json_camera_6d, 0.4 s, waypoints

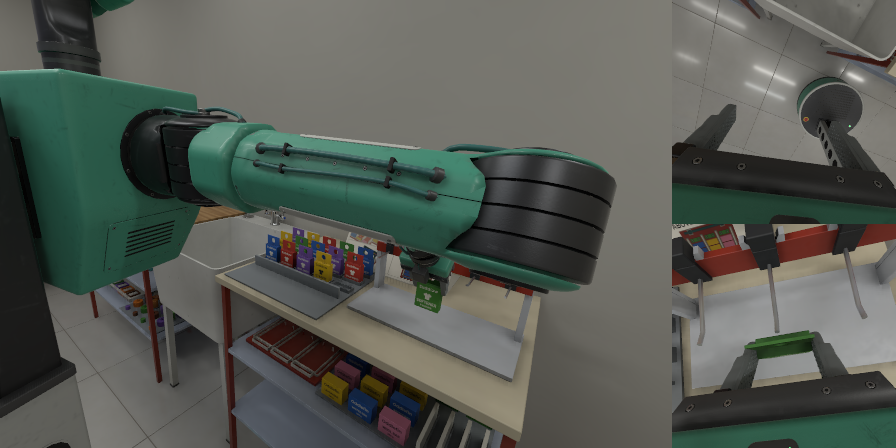R 235 153 757, 30 67 68, 79 22 -57, 62. L -756 -229 1019, -5 96 27, 92 15 -35, 110. Base. Camera 481, 6 -96 -28
{"right": {"position": [0.235, 0.153, 0.757], "rotation": [0.531, -0.706, 0.468, 0.794, 0.221, -0.566], "gripper": 0.062}, "left": {"position": [-0.756, -0.229, 1.019], "rotation": [0.382, -0.235, 0.894, 0.923, 0.153, -0.354], "gripper": 0.110}, "base": [0.000, 0.000, 0.000]}

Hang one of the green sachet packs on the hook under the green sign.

{"right": {"position": [0.258, 0.149, 0.789], "rotation": [0.528, -0.706, 0.472, 0.794, 0.214, -0.569], "gripper": 0.060}, "left": {"position": [-0.757, -0.229, 1.020], "rotation": [0.381, -0.235, 0.894, 0.923, 0.156, -0.353], "gripper": 0.110}, "base": [0.000, 0.000, 0.000]}
